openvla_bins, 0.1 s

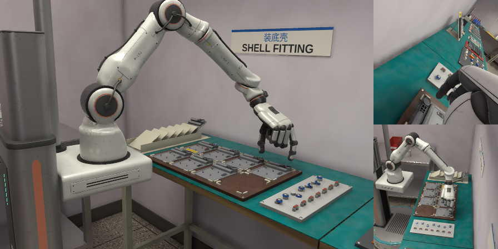R 345 107 1280, -1 97 24, 73 17 -66, 68, tips 20 6 177, 21 126 178, 9 63 90, -14 60 81, -32 59 73. Base. Camera 456, 2 -97 -23

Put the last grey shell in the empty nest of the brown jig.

119 118 140 130 129 125 137 129 128 128 128 128 128 128 127 130 128 128 130 128 127 130 128 128 128
